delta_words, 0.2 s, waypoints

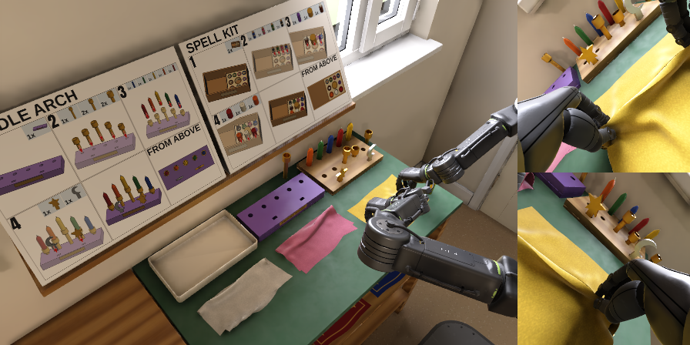R 484 1066 943, 0 100 1, -65 -1 76, 0, tips 14 38 102, 19 47 105, 4 45 104, -11 41 103, -23 43 92. L 369 1065 827, 0 100 0, 65 0 -76, 0, tips 15 -33 103, 19 -43 106, 3 -37 105, -11 -38 103, -23 -40 92. Base. Camera 1091, 0 72 70, 100 0 0

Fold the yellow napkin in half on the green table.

R left 3 up 13 near 2 tipaway 0t505533477i497477488m500490495r500500500l500500500 L left 4 up 12 near 2 tipaway 0t505463476i495527485m501510493r500499500l500499500 B500500500
